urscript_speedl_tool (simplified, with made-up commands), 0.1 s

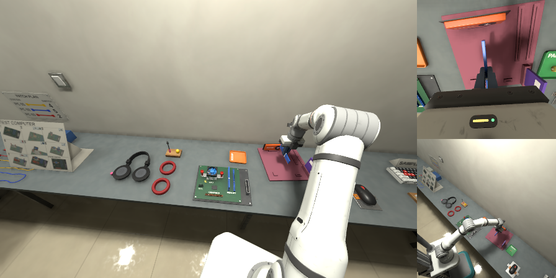R 459 627 554, 1 100 1, 100 -1 -2, 5. Head 24 43. Camera 735, 0 68 73, 100 0 0

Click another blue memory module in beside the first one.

speedl(in_tool([-0.110, -0.255, 0.005, 0.00, 0.02, 0.07]), a=5)
rq_move(255)
set_head([0.00, 0.00])
